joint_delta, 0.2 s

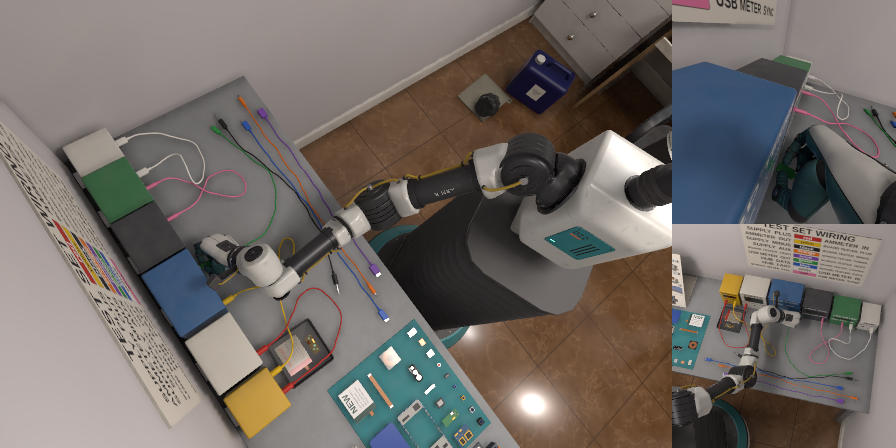R joints 26 35 59 -10 -71 112, 475 -660 35, 39 -16 -91, -38 -92 0, 2, tips 18 34 106, 18 58 108, 6 45 62, -10 43 56, -22 42 51. Torso joints 334. Base. Camera 591 -435 1118, -35 0 -94, -51 84 18

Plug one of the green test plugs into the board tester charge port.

R505499494498504498498t503515491i503485490m500499501r500500500l500500500 B500500500
